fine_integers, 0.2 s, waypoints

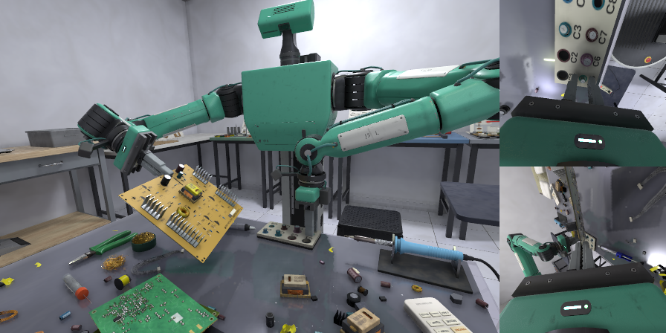R 593 -142 202, -14 79 -60, 9 -59 -80, 2. L 410 156 28, 0 -1 -100, -100 8 0, 20. Base. Camera 1018 289 333, -88 -43 -21, -43 90 -5
59285,-14179,20152,-22092,-1777,994,239,40983,15575,2848,21268,-23043,30,2038,0,0,0

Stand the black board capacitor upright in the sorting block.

59251,-14150,20267,-22008,-1785,974,0,41078,15460,3178,21267,-23045,19,2838,-6,6,1
